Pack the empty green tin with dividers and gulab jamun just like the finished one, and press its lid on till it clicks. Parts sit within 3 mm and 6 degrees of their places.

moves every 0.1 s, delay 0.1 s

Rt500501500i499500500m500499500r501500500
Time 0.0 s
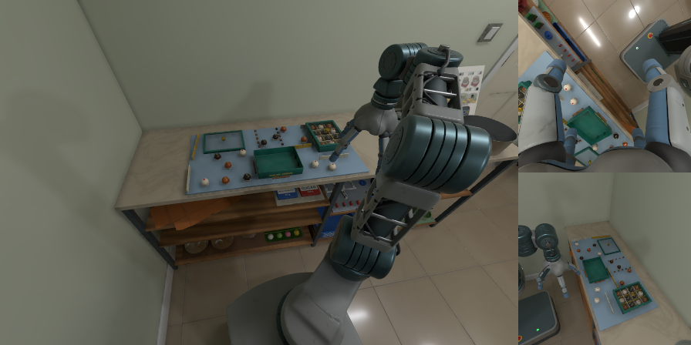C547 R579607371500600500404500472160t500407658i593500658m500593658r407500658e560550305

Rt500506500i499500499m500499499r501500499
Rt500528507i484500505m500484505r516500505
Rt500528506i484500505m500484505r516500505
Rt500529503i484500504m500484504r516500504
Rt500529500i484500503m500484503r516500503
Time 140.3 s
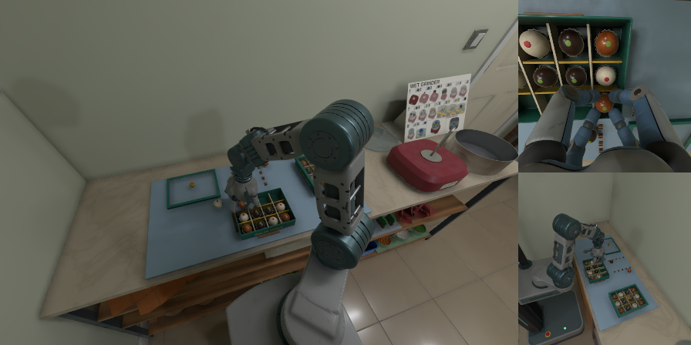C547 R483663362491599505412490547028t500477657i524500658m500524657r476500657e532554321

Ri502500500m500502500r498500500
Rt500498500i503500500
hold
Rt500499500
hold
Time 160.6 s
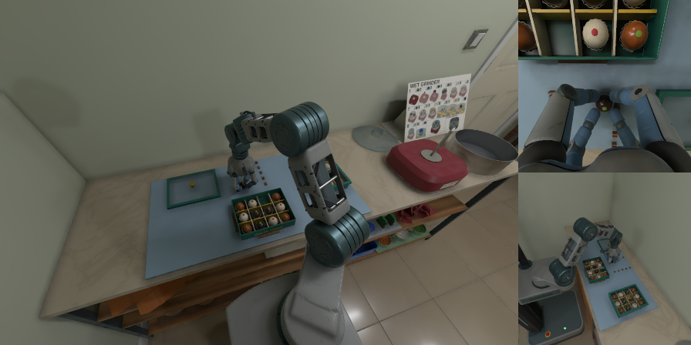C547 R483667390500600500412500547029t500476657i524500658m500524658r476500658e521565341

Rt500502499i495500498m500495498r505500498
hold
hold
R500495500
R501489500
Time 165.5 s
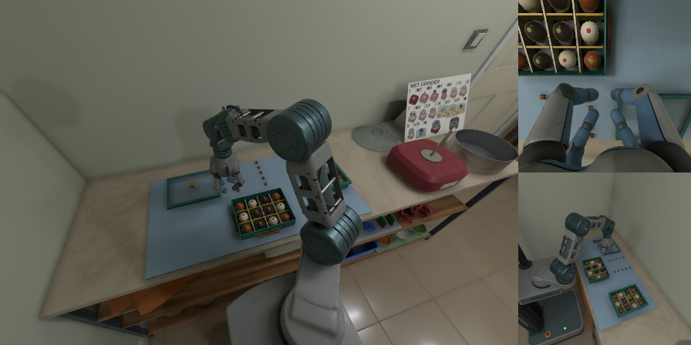C547 R470653377500600500412500547036t500473658i527500658m500528658r472500658e519559332

R484498505
R470498509
R458498513
R448499515
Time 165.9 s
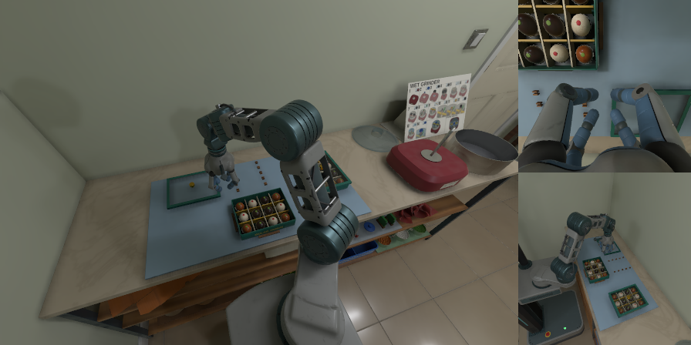C547 R463652380500600500412500547036t500473658i527500658m500528658r472500658e513561335

R444501516
R446505516
R451510515
R463514511
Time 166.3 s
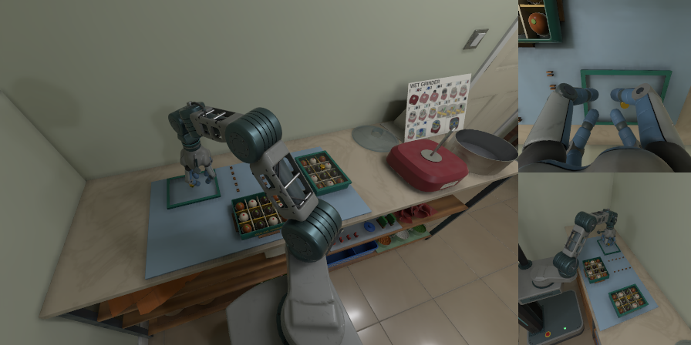C547 R441653386500600499412500547036t500473658i527500658m500528658r472500658e494570342

R477516507
R489513504
R496510502
R499506500
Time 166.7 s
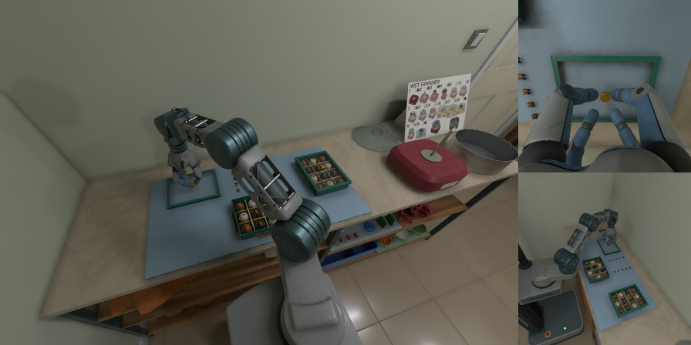C547 R429659390500600500412500547036t500473658i527500658m500528658r472500658e483578345

R500502500
hold
hold
R500505500
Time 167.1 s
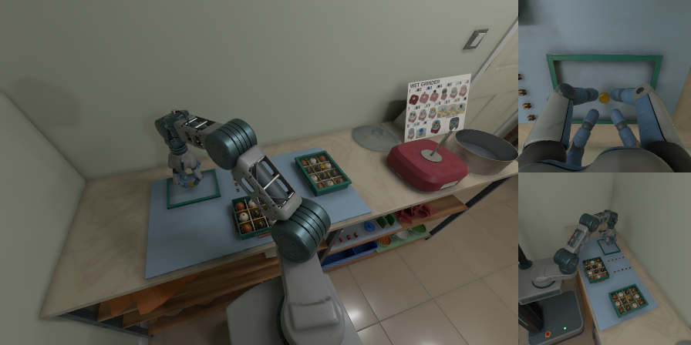C547 R429660390500600500412500547036t500473658i527500658m500528658r472500658e483578346

R500510500
R500513500
R501512500
R501510500
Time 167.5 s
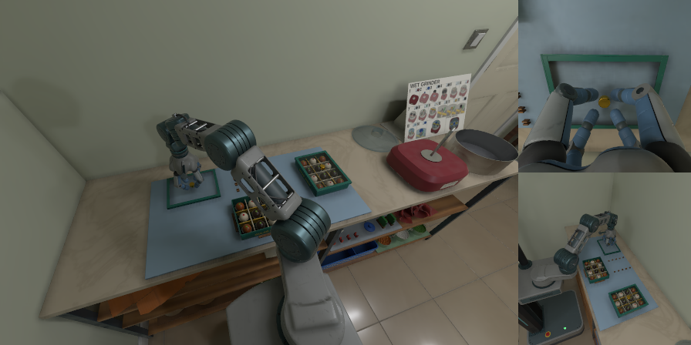C547 R429665390500600500412500547036t500473658i527500658m500528658r472500658e483579346

R500507500
R500503500
hold
hold
Rt500505500i495500500m500494500r506500500
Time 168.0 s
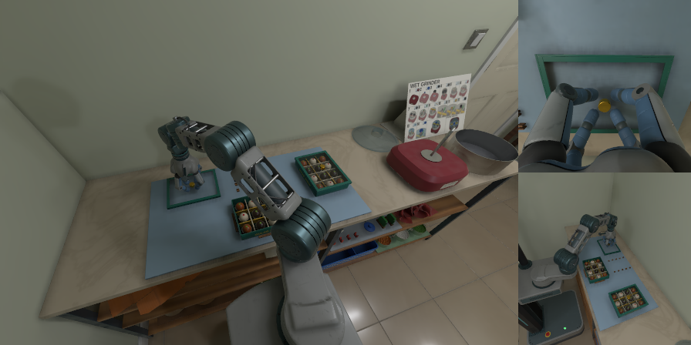C547 R429667390500600500412500547036t500473658i527500658m500528658r472500658e482580346

hold
Rt500506500i494500500m500494500r506500500
Rt500506500i494500500m500494500r506500500
Rt500506500i495500500m500494500r506500500
